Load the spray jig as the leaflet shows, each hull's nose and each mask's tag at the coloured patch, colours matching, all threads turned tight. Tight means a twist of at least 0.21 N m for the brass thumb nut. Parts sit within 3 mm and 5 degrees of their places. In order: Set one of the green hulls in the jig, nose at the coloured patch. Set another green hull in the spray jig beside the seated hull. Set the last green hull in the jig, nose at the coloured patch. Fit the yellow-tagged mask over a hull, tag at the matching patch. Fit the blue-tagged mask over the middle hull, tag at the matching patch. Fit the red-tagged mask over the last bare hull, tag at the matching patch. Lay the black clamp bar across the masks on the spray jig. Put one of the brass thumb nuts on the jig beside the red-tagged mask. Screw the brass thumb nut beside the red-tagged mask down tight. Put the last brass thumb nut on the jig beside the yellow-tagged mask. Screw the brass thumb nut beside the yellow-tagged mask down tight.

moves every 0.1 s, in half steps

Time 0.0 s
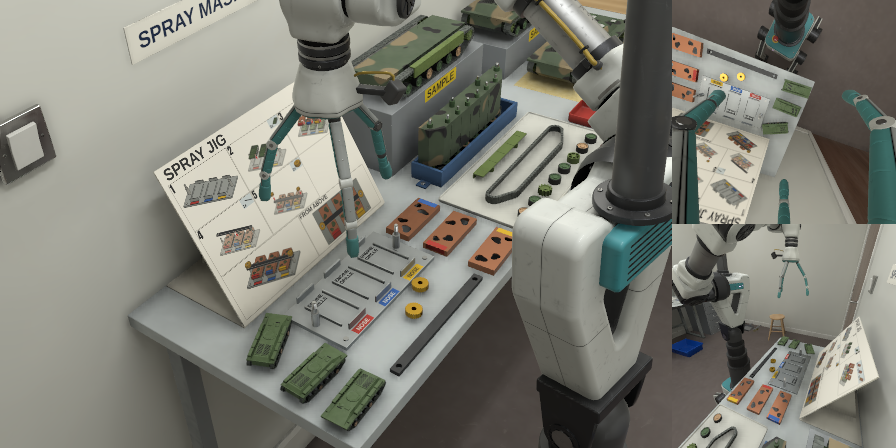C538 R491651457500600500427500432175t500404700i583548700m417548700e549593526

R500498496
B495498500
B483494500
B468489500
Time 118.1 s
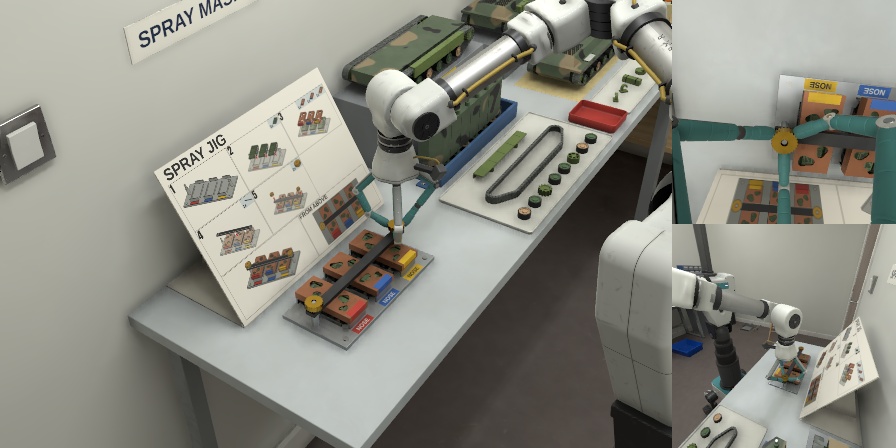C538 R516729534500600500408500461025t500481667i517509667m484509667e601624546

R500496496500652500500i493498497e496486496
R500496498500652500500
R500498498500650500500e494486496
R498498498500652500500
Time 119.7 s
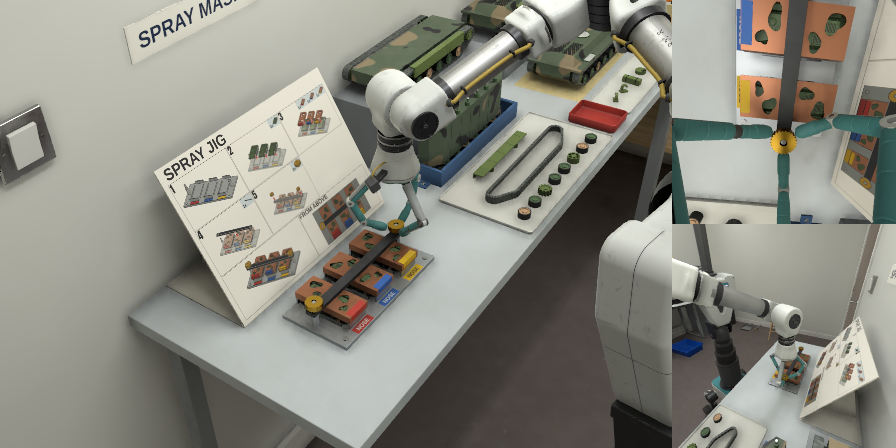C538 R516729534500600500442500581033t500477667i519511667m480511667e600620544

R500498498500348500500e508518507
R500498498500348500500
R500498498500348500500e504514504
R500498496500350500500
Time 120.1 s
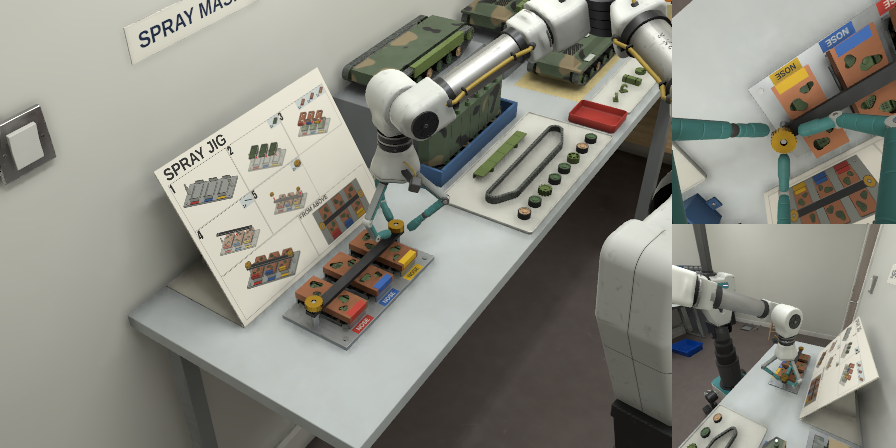C538 R516729534500600499400500505039t500474667i522513667m477513667e601623545

R498496498500350500500
R500498496500348500500e504514504
R500498498500348500500
R500498496500348500500
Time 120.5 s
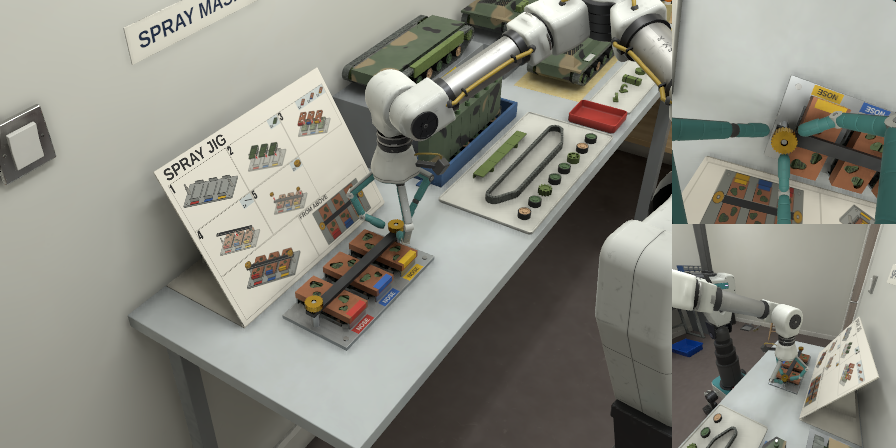C538 R516729534500600499434500425039t500474667i522513667m477513667e601625546

R500496496500350500500e506514504
R500498498500350502500
R500498498500350502500e504508502
R500498498500348500500
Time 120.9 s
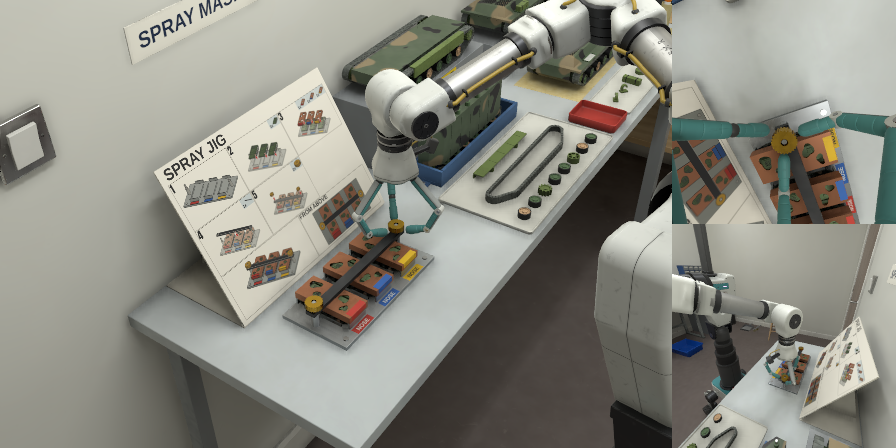C538 R516729534500600499517499402039t500474667i522513667m477513667e602628547

R500498498502348500500
R500498496502348500500e502510502
R500498498500350500500t500502500i498499500m502499500
R500496496500350500500t500505500i496498500m504498500e504508502
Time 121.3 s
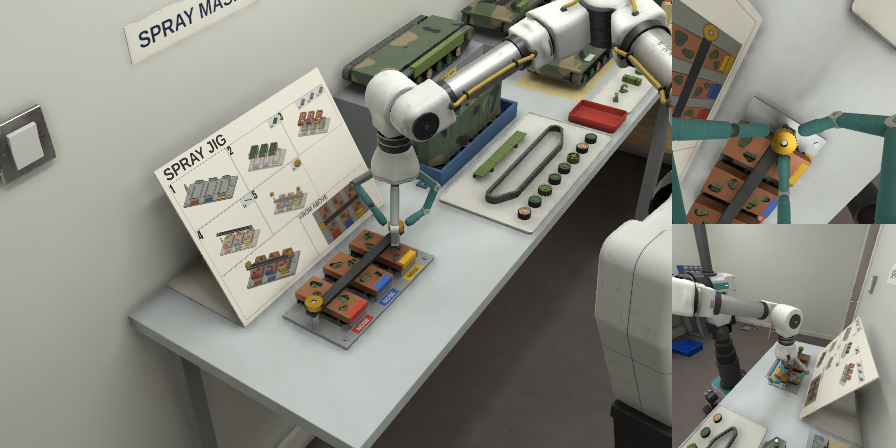C538 R516729534500600500588500453039t500474667i522513667m478513667e602629547

R500498496500358500500
R500498498500398500500t500504500i496498500m504497500
R500498498500446500500t500501500i500500501m500499500
Rt500502499i497498499m503498499
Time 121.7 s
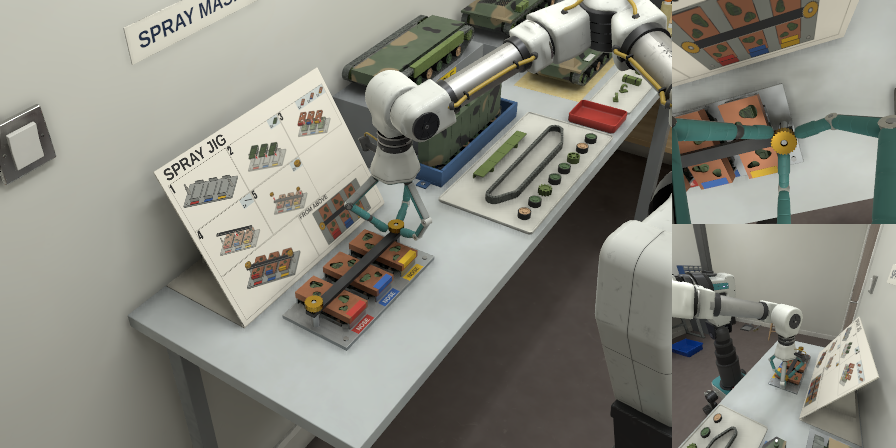C538 R516729534500600500599500516029t500479667i518510667m482510667e603631547

Rt500505497i495497497m506497497
Rt500505498i494497497
Ri495497498
R500496498500526500500t500507497i491495496m509495496e500498500
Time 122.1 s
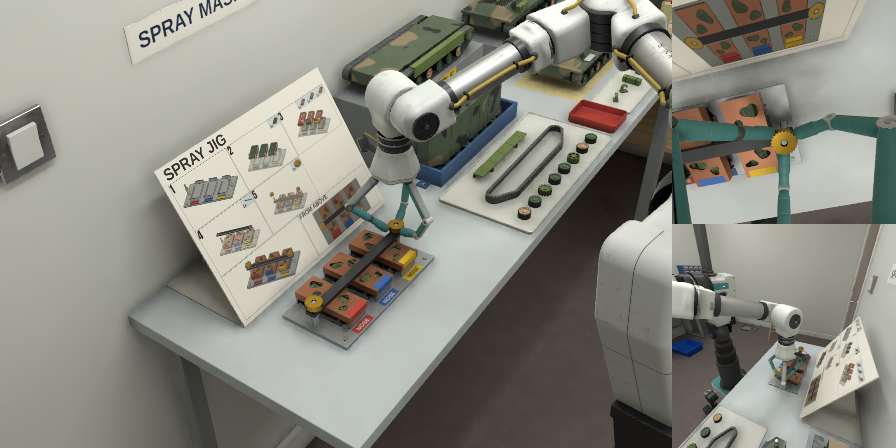C538 R516729534500600500599500517025t500481666i517509666m483510667e603631547

R500496498500572500500t500511494i487492493m514492493
R500496498500616500500e496490498
R500496498500638500500i487493493m512492493
R500496498502646500500t500510495i488494494e498490498
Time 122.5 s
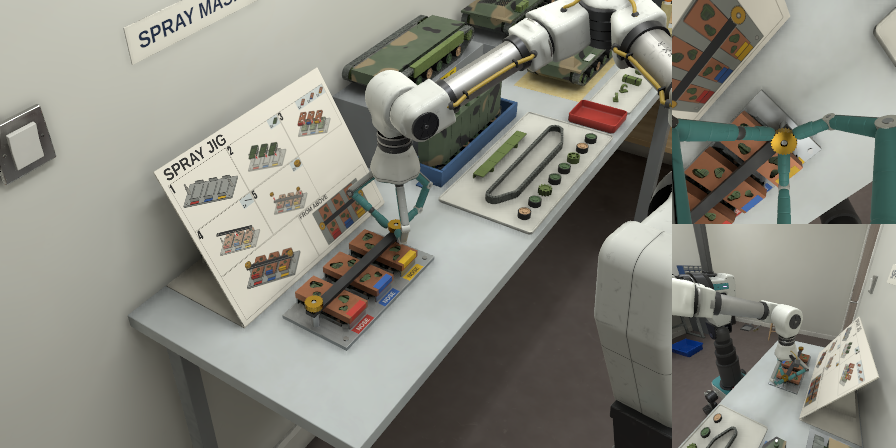C538 R516729534500600500589500454024t500482666i516509666m484509666e603629547

R500496498502648500500t500509495m511493494
R500496498500648500500t500509496i489494495e498490498
R500496498500648500500m510494494
R500496498500648500500t500514492i483491490m517490490e496492498
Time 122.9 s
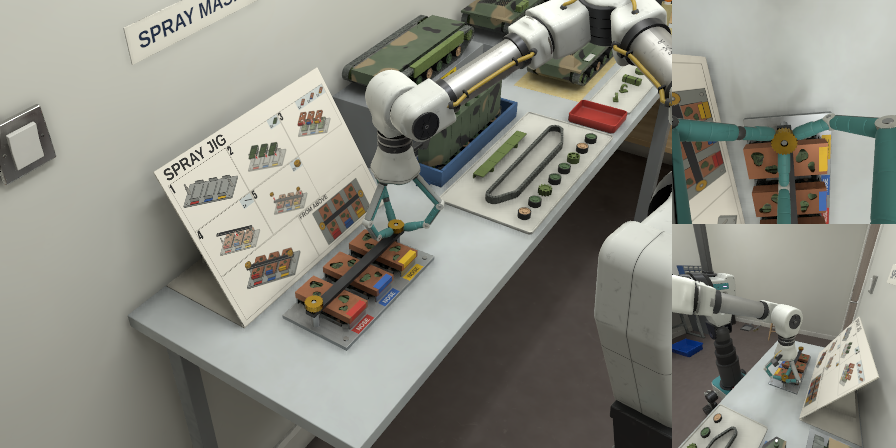C538 R516729534500600500521500402024t500482666i516509666m484509666e602628547

R500498498500648500500t500519488i477487485m523486485
R496496498500648500500t500520487i476487484m523486484e496492498
R494496500500648500500t500519488
R490496501500646500500e486484493
